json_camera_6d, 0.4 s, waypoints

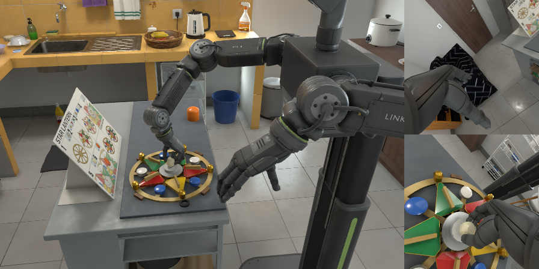R -118 97 1280, -28 85 45, 94 15 30, 24, tips 13 21 104, 20 57 105, 5 57 106, -8 34 52, -17 33 48. L 85 97 614, 1 85 52, 99 -6 8, 81, tips 13 10 103, 18 -89 104, 3 -90 105, -11 -90 102, -24 -88 86. Base. Camera 830, 0 -85 -52
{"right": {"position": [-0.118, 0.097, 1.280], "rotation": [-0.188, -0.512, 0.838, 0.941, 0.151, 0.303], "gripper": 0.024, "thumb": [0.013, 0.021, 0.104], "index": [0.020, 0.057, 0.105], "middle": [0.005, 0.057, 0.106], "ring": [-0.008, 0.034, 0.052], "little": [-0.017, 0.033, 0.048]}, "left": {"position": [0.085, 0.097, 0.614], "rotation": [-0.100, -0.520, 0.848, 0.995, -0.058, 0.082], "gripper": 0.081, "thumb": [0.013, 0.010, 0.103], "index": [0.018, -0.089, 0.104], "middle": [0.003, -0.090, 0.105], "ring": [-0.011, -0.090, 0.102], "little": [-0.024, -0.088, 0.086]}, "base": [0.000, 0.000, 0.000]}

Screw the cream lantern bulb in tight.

{"right": {"position": [-0.119, 0.099, 1.279], "rotation": [0.815, -0.309, 0.490, 0.555, 0.655, -0.512], "gripper": 0.009, "thumb": [0.015, 0.044, 0.096], "index": [0.019, 0.046, 0.102], "middle": [0.005, 0.044, 0.101], "ring": [-0.008, 0.034, 0.049], "little": [-0.017, 0.033, 0.045]}, "left": {"position": [0.085, 0.097, 0.614], "rotation": [-0.101, -0.519, 0.849, 0.995, -0.057, 0.083], "gripper": 0.081, "thumb": [0.013, 0.010, 0.103], "index": [0.018, -0.089, 0.104], "middle": [0.003, -0.090, 0.105], "ring": [-0.011, -0.090, 0.102], "little": [-0.024, -0.088, 0.086]}, "base": [0.000, 0.000, 0.000]}
